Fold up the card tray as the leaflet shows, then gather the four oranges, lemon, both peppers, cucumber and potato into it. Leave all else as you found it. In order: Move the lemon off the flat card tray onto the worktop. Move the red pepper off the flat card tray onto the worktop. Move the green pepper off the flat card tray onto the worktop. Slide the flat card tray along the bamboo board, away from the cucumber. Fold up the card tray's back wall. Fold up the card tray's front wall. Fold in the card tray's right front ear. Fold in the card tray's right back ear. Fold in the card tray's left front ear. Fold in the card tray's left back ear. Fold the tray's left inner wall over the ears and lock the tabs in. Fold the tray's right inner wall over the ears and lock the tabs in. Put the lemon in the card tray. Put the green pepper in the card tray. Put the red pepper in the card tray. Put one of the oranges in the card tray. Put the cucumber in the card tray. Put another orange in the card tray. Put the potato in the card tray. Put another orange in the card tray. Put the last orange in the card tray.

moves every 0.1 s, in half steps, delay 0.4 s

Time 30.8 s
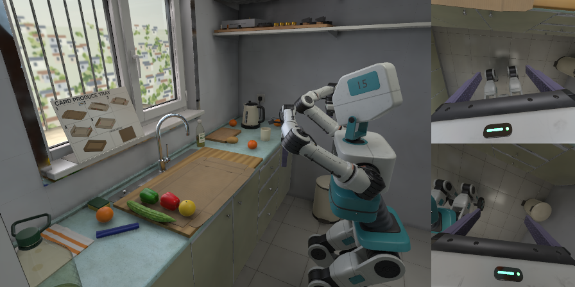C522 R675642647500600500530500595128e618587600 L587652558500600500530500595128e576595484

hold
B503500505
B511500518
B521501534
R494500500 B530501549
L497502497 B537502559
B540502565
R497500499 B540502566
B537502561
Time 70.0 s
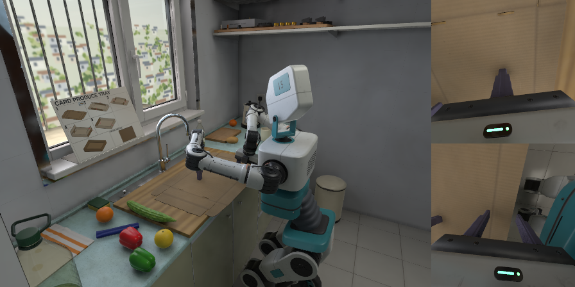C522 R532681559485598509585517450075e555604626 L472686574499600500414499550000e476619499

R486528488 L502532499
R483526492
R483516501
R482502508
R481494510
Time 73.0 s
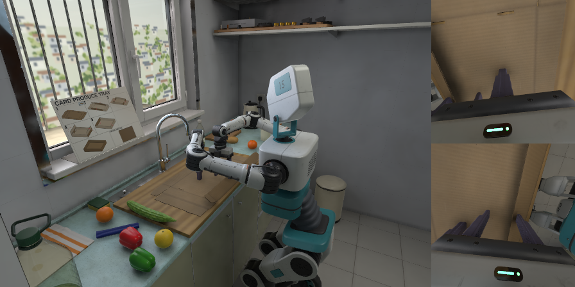C522 R505681571505600497586494449077e552615628 L472686574498600501414498550000e476620499

R483532511
R483532511
hold
R495508504
R514474492
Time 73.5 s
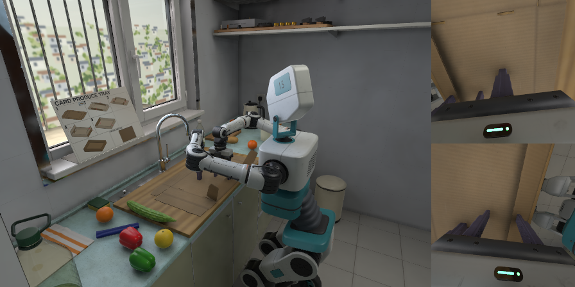C522 R504682571504600498586496449077e552616628 L472686574499600501414498550000e476620499

R532456482
R543458473
R544468475 L502520499
R538472477 L502504499498502496515
R528466484 L490482498
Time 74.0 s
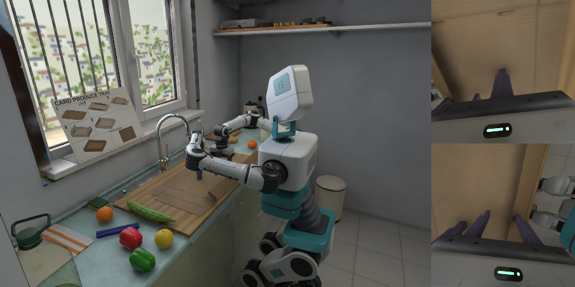C522 R506678570502600499585498448075e552614628 L472686574499600501414499550000e476620499

R515456489500500500478 L472460496499502498540
R483466496 L443464494499500498540
R446486501500500500460 L414490491497502497540
R416500503499500498460 L398508489497502497540
R402500504500500500460 L398510489498502496540
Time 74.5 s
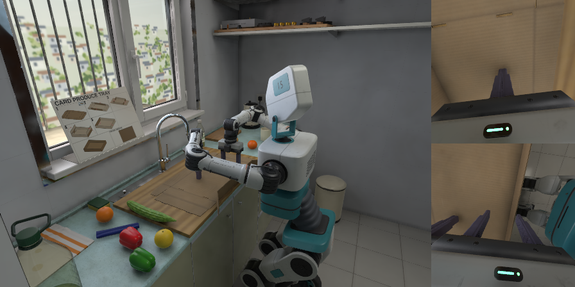C522 R516668564500600500585500448075e555607628 L470683574501600500414501551010e476619499

R402514504501500502460 L411506490498502496529
R411536505501500502465 L430506493497500499500
R439562504 L457506496
R470584502 L482502499
R489582500
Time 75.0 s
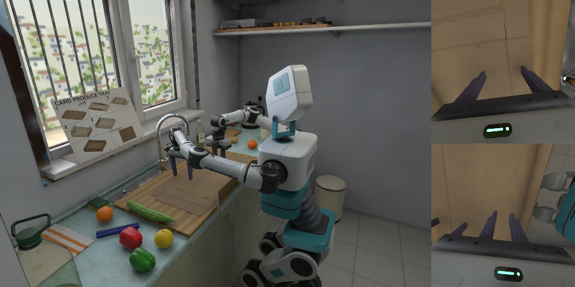C522 R498665565500600500585500448035e549606620 L446681571505600498415506552109e478620506

R497566499e497526508
R500546500e500512506
R500528500e500512504
R500518500e499510503
hold
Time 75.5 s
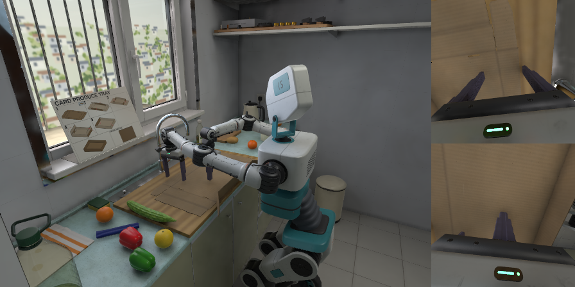C522 R486683565500600500585500448000e543616614 L438681571505600497415506552109e482622515

hold
hold
hold
hold
L498502501
L496504502
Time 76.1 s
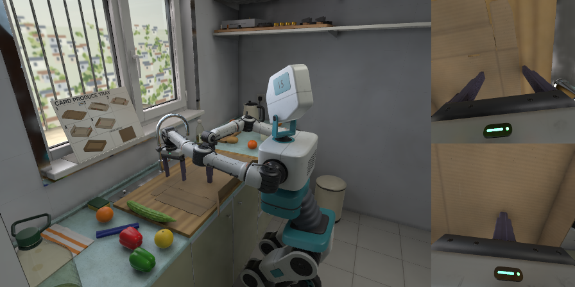C522 R487686565499600500585501448000e543617615 L439681571505600497415506552109e481622514

hold
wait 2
R498526501 L498514501
R498532501 L496524502
L496526502
R498532501499500498500 L498522501
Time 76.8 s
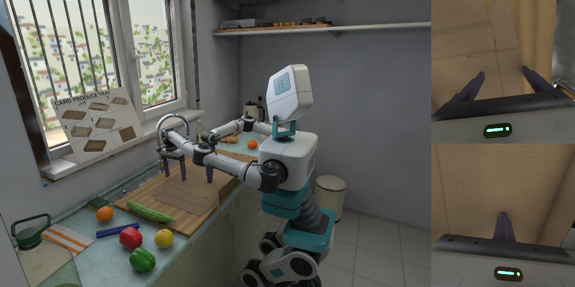C522 R487686565499600500585501448000e543617615 L438681571505600497415506552109e482622515

R493532503 L505514496
R490532507 L513508490
R488532507 L518506486498500494500
L517504489496500491500e499492492
L519498488494500492500e501488497
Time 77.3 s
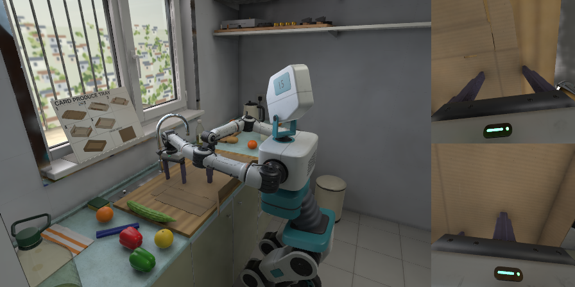C522 R487686565499600500585500448000e543617615 L438686571504600497415505552110e481624514

L519492488e499494498
L519486488
L519484488494500492507
L522482484
L527478482
